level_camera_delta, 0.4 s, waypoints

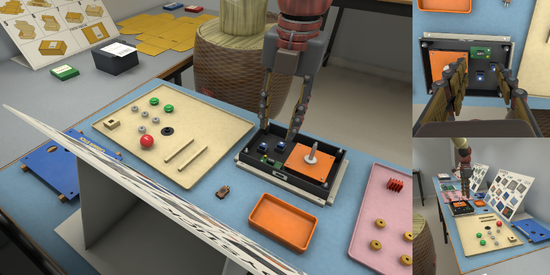R 141 327 411, 1 100 -1, -87 1 49, 46. Camera 457, -1 66 75, 100 1 0

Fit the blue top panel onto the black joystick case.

R358500523500448501502
